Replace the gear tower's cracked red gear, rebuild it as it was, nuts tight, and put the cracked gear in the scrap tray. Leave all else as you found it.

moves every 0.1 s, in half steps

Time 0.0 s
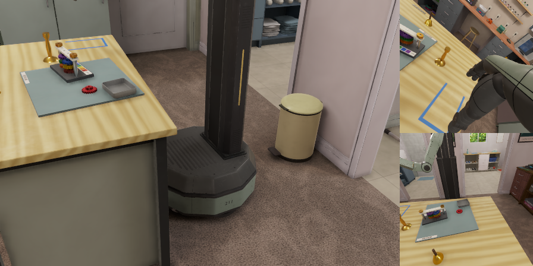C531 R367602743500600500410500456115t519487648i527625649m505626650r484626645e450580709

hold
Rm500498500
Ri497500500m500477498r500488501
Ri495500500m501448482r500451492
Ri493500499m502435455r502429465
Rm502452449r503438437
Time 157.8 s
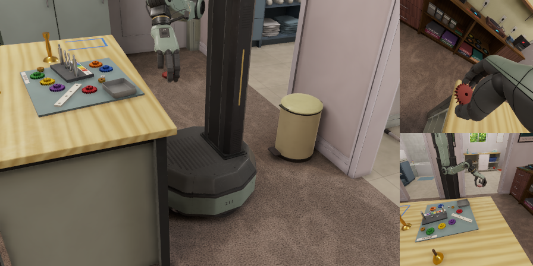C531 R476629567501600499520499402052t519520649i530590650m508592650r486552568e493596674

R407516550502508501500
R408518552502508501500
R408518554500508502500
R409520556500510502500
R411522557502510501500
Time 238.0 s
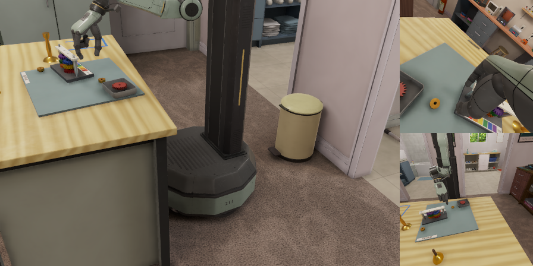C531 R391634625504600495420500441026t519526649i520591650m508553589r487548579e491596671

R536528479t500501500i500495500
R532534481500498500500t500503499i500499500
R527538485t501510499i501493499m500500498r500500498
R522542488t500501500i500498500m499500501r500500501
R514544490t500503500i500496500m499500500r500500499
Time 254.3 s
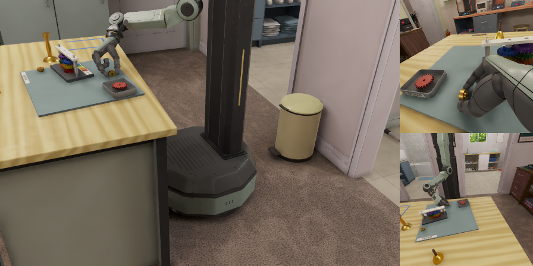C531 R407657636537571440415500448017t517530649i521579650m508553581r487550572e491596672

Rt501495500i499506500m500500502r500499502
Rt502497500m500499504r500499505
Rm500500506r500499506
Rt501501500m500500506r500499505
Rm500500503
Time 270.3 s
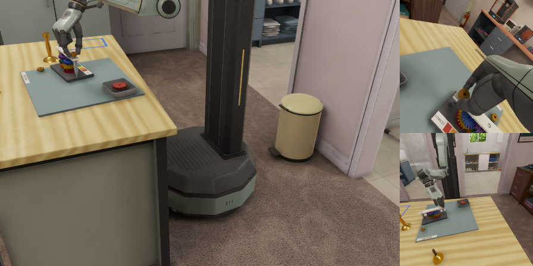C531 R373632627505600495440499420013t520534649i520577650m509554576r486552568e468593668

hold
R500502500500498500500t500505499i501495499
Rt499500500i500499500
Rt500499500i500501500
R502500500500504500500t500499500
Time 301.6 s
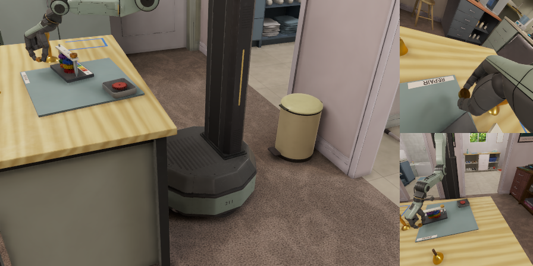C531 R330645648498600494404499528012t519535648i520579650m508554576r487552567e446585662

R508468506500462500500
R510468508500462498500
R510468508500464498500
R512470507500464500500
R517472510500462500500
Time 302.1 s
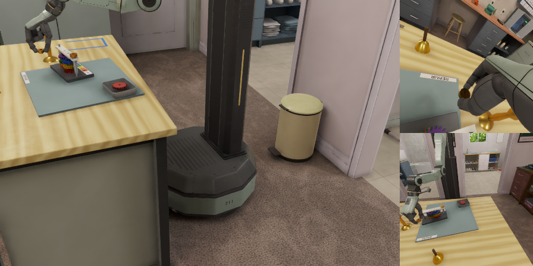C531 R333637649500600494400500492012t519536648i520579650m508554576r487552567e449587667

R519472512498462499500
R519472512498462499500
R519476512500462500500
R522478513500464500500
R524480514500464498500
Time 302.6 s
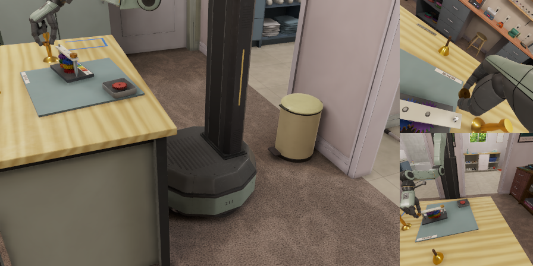C531 R339630653502600494409499458012t519536648i520579650m508554576r487552567e449587672

R525482516500462498500
R525486516500462498500
R527490516500464498500
R527496516500464498500
R526504514500464498500
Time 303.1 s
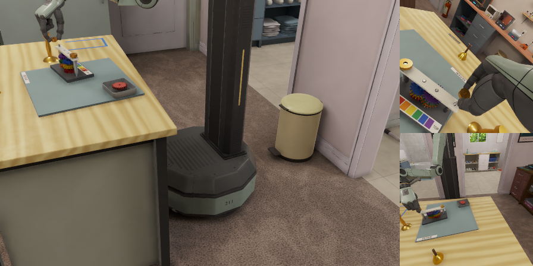C531 R347627657504600495430499428012t519536648i520579650m508554576r487552567e446586676

R519508512500470498500
R510510506500480498500
R503508503502490500500
R500504502
hold
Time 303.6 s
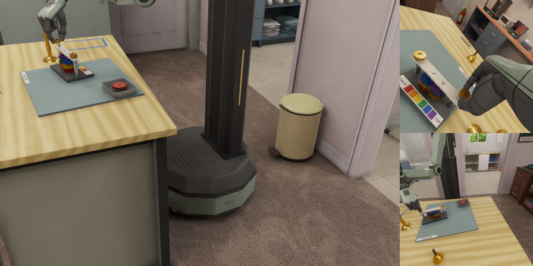C531 R349629659505600496440500420012t519536648i520579650m508554576r487552567e444584678

hold
R504502501
R509508504500500498500
R507514502
R502518501
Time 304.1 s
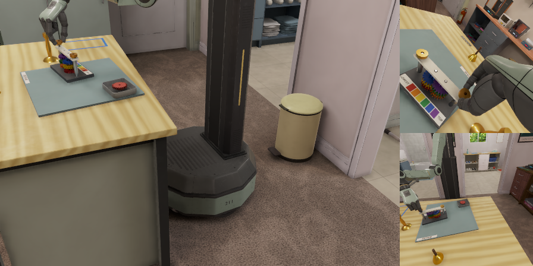C531 R350631659506600496440500420012t519536648i520579650m508554576r487552567e445585678

R500514500
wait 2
Rt501506499i501493498
Rt500502500i500498500
R502500500t500499500i500501500
R502500500500502500500
R506500492500516500500t500499500
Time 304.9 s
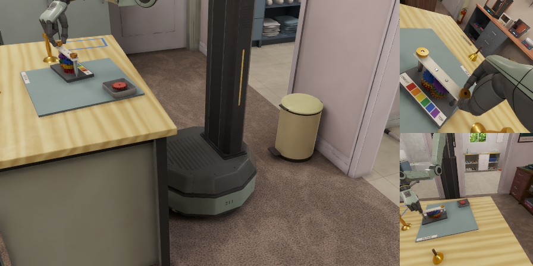C531 R350632659506600496440500420014t519535649i520581650m508554576r487552567e446585678

R511500485500530500500t500499500i500501500
R514500480500536500500t501498500i500502500
R515498484500534502500
R525498502500520502500t501497500m500499505r500498504
R532500521m500499507r500497507
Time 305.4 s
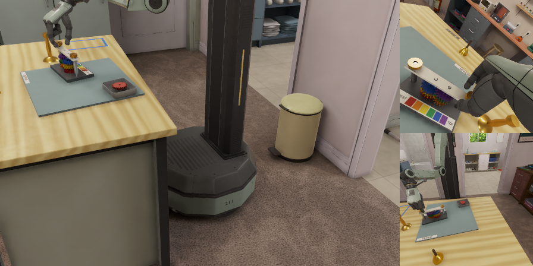C531 R354632656504600494420500439017t520532649i520583650m508554577r487552568e458590674

R509502520t500498500i500499500m500500507r500497509
R483500515i500499500m500501505r500498507
R470500520m500500506
R469500533r500500502
R482500542i498495499m500499503
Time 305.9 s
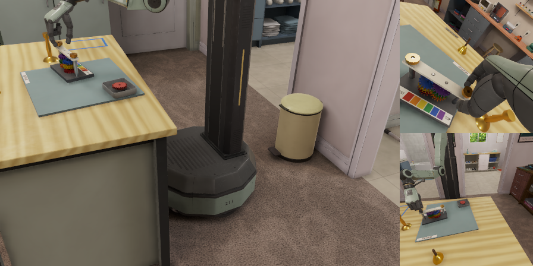C531 R353632659504600494421500439021t520530649i521588651m508553586r487548577e455589676

R491502537i499491498
R468502498i500488498
R444500457i501489498
R464498457i500497500
R505500478i500502501m500500501r500500501
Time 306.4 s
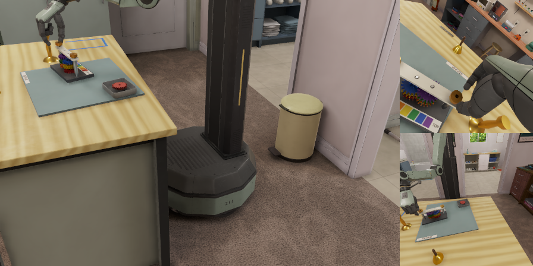C531 R344632659505600495420500439021t517526649i520579649m508552588r487549578e447586676

R526500479
R527500468t505505500
R516500459t508507500i500501500
R510502465t508510499
R532502504t505512499
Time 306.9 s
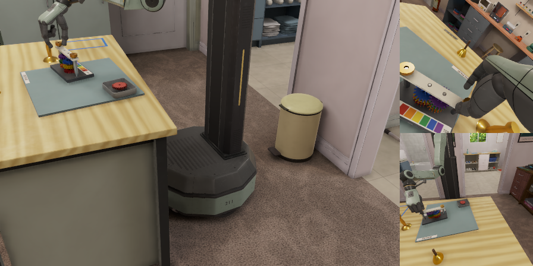C531 R349632652504600495420500439020t521528649i520582650m508552589r487549579e453588674

R556500543t502507499
R536498543t498499500
R495500522t497496500
R472502519i499497499
R469500531
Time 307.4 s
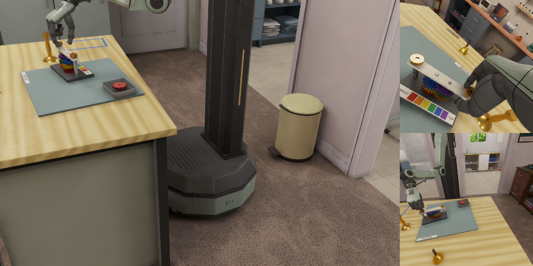C531 R354632659504600494421499439020t520531648i521587651m508552589r487549579e457590676

R480500542i498494499
R489500538i499490499
R468500498i500488498
R444500457i501489498
R464500455i500497499r500500501
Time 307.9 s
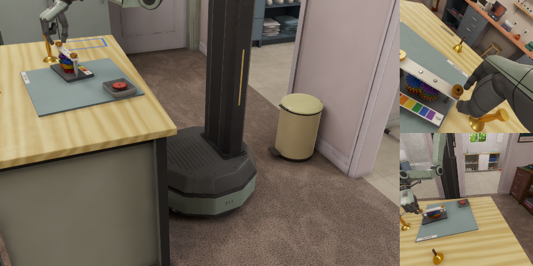C531 R345632661504600494420500439017t520530648i520579649m508552589r487549579e448586677

R504502476i500502501m500500501
R526500479i499504501
R529500468t505505500
R516500459t508506500
R508500465t508509500
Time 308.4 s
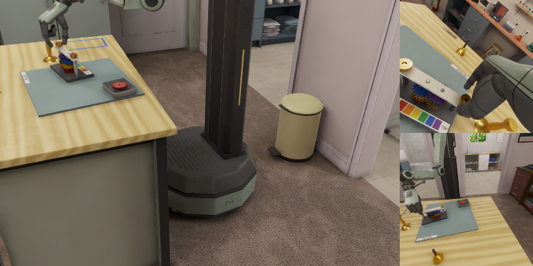C531 R349632654504600494420500439025t518523649i520582650m508552590r487549580e452588674

R532502504t505511499
R558502543t502508499
R535498541t499500500
R495498522t497497500
R472502519
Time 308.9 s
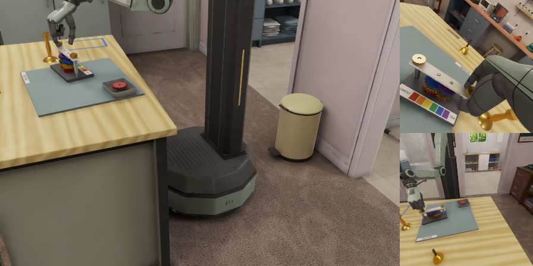C531 R356633658504600494421499439017t521532649i521585651m508552590r487549580e458591675

R467500531i499497499
R480500544t499499500i499494499
R496500542i500491499
R506500523i501489499
Ri501488498
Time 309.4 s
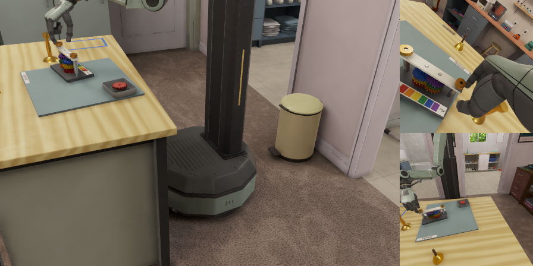C531 R351633667504600494420499440020t519530649i519586651m508552590r487549580e454589678

R503500495
Ri501491498
R498500490
R467500467
R441500447
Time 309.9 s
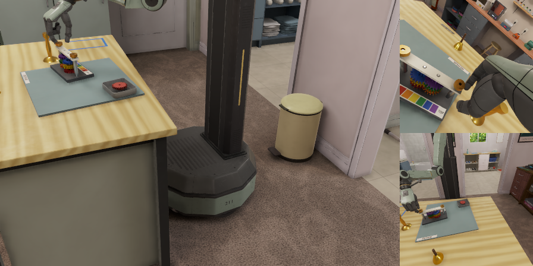C531 R348633664504600494420500440016t519530649i521577649m508552590r487549580e451588677

R466500457i500499500
R505500478500500500500i499504501
R525500477t503504500i499506502
R527500468t506505500i499505501
R517500461t509507500
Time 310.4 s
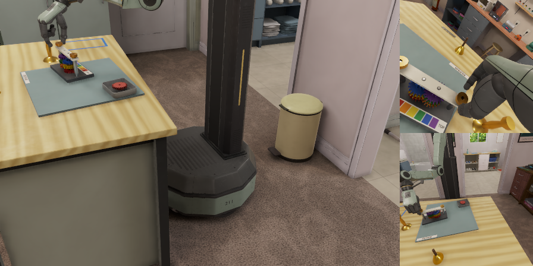C531 R348633657504600495420500440025t514523649i520581650m508552590r487549580e451588675

R508502465t509510499
R532502502t506512498
R556500542t502508498
R535498541t498500500
R495498520t497497501
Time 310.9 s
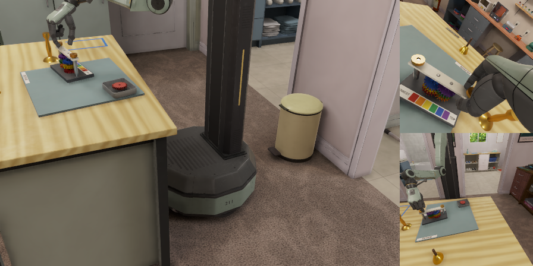C531 R356633658504600494420499439016t523534648i520585651m508552590r487549580e459591675

R472502519t497496501
R469502531i499496499
R482500542t499498500
R491498537t499499500i500491499
R468500496i501489499
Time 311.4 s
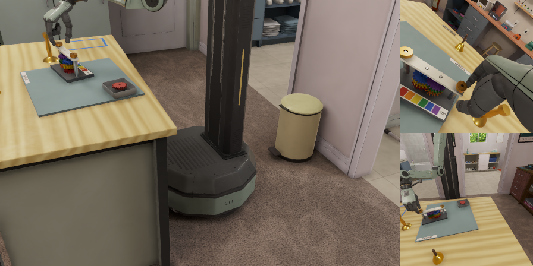C531 R351633664504600494420500439021t520530649i519589651m508552590r487549580e453589678

R443500455i501490499
R464500455i500498499
R505500478i500502500
R526500479t503505500i499504501
R529500468t506505500
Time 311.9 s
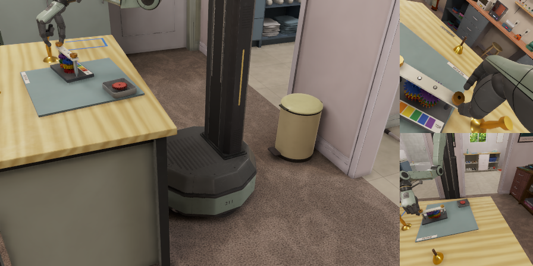C531 R346633658504600495420500440022t513525649i520581650m508552590r487549580e450587675

R517502461t509507500i500502500
R508502465t509510499
R532500502t506512498
R558500543t502509498
R536500543t499500500
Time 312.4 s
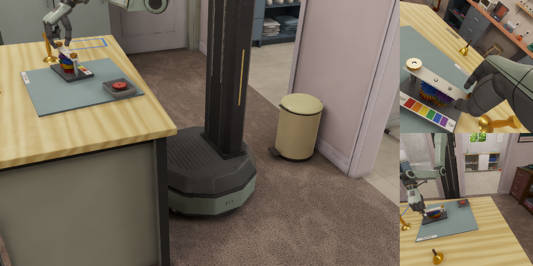C531 R355633656504600495420500440015t523534648i520583650m508552590r487549580e458591674

R495498522t497497501
R472500519t496496501i499497500
R469500531
R482500542t499498500i499494499
R491500537i500491499
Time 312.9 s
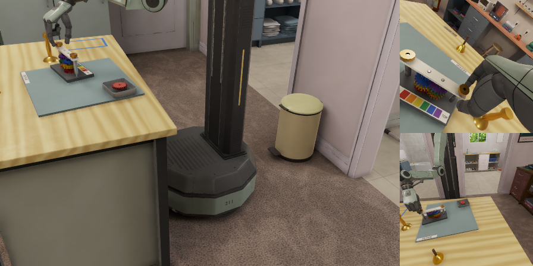C531 R351633663504600494421500439021t520531649i519589651m508552590r487549580e454589677

R468500496t500499500i500489498
R443500455i501490498
R464500457i500498499
R505500478i500503501
R528500479t503505500
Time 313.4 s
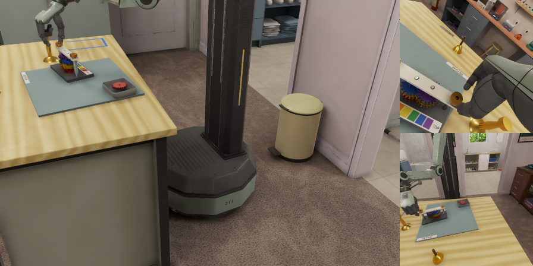C531 R344633659505600495420500440021t514526649i520580649m508552590r487549580e448586676

R530500470t506506500
R519502460t509507500
R509502463t509510499
R532500502t506512498
R556500543t502508498
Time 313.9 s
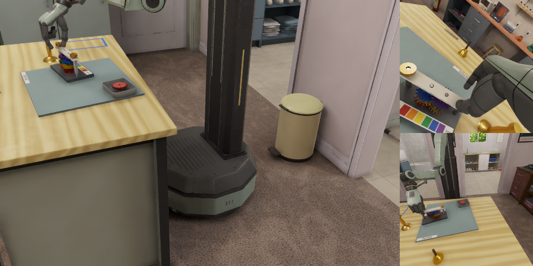C531 R351633653504600495420500439016t522532648i520582650m508552590r487549580e455589674

R536500543t498500500
R496498524t497497501
R472500521t497496501i499498499
R469500531
R482500542i498495499
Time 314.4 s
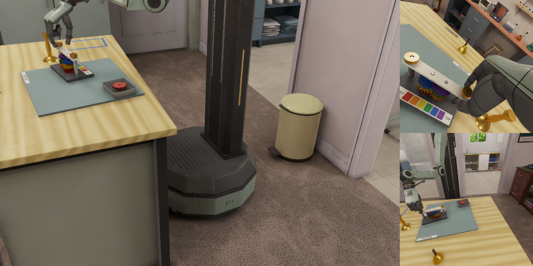C531 R352633660504600494421500439020t520531649i520588651m508552590r487549580e455589676

R498500542t499499500i499492499
R506500523i500491498
Ri500490498
Ri501492498
Ri500492499
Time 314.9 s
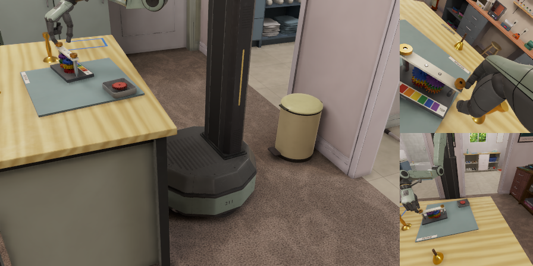C531 R351633666504600494420500440019t520530649i520584650m508552590r487549580e454589678

R498498492
R470498470i500493499
R444500448
R466500457i499500500
R505500478i499504501
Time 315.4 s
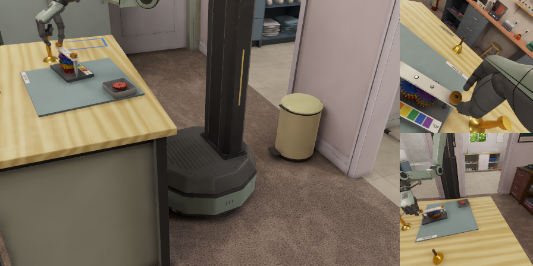C531 R344633659505600495420501440020t516526649i521577649m508552590r487549580e447586676

R526498479i499505501
R527500468t506505500
R517502461t509507499
R508500465t509511499
R523500502t506513498i500501500
